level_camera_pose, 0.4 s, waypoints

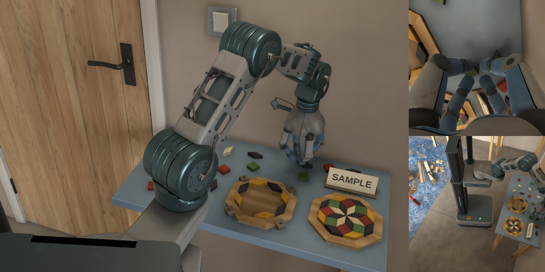R 264 759 964, -1 100 -1, 99 1 13, 20, tips 0 -19 158, 20 0 158, 0 19 157, -20 0 157. Base. Camera 1626, -1 58 81, 100 1 0
R566690491499600499599501513020t500500500i500500500m500500500r500500500 B500500500

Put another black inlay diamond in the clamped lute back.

R573691498500600500598500520020t500501500m500499500
